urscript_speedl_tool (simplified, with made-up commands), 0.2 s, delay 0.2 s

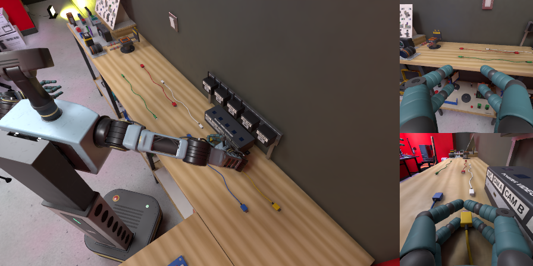R 54 975 728, -56 21 80, 82 0 57, 0, tips 19 -11 126, 19 4 124, -19 16 130, -19 -16 130. L -785 837 975, 71 21 67, 69 0 -72, 43, tips 19 30 131, 19 -30 131, -19 -30 131, -19 29 131. Base. Camera 1852, 0 79 62, 100 0 0

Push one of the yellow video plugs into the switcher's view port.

right: speedl(in_tool([0.000, 0.000, 0.000, 0.00, 0.00, 0.00]), a=5)
right: rq_move(255)
right: set_thumb([0.000, 0.162, -0.098])
right: set_index([0.000, -0.217, -0.166])
right: set_middle([0.000, -0.212, -0.172])
right: set_ring([0.000, 0.215, -0.172])
left: speedl(in_tool([0.000, 0.000, 0.000, 0.00, 0.00, 0.00]), a=5)
left: rq_move(156)
left: set_thumb([0.000, 0.000, 0.000])
left: set_index([0.000, 0.000, 0.000])
left: set_middle([0.000, 0.000, 0.000])
left: set_ring([0.000, 0.000, 0.000])
set_base([0.000, 0.000, 0.00])
